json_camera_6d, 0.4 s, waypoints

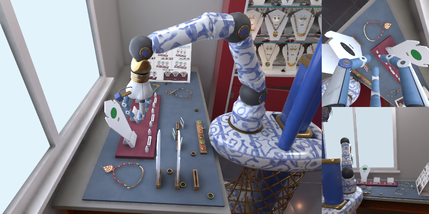R -83 30 768, -11 81 57, -34 -57 75, 27, tips 0 -21 147, 18 11 147, -19 11 146. Base. Camera 1602, -1 -84 -55
{"arm": {"position": [-0.083, 0.030, 0.768], "rotation": [-0.935, 0.114, -0.336, -0.338, -0.569, 0.750], "gripper": 0.027, "thumb": [0.000, -0.021, 0.147], "index": [0.018, 0.011, 0.147], "middle": [-0.019, 0.011, 0.146]}, "base": [0.000, 0.000, 0.000]}

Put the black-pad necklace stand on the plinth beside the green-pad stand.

{"arm": {"position": [-0.044, 0.049, 0.735], "rotation": [-0.976, -0.150, 0.155, 0.212, -0.547, 0.809], "gripper": 0.027, "thumb": [0.000, -0.022, 0.146], "index": [0.018, 0.011, 0.147], "middle": [-0.018, 0.011, 0.146]}, "base": [0.000, 0.000, 0.000]}
